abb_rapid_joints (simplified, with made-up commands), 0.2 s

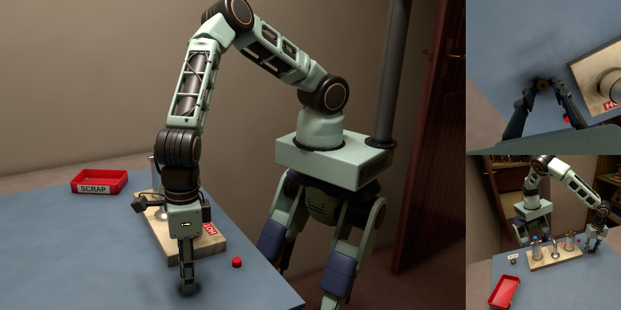R joints 19 52 38 89 -37 53 -116, 578 62 34, -1 0 -100, -54 -84 0, 39. Torso joints 364. Base. Camera 992 601 581, -66 -65 -39, -70 71 0
MoveAbsJ [18.7,51.7,37.8,89.0,-36.9,52.9,-115.5], v10, fine, tool0;
g_MoveTo 39.4;
Set_torso [363.5];
Set_base [0.0,0.0,0.0];

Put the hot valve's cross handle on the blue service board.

MoveAbsJ [18.9,50.3,38.2,89.0,-35.8,53.9,-114.6], v60, fine, tool0;
g_MoveTo 39.7;
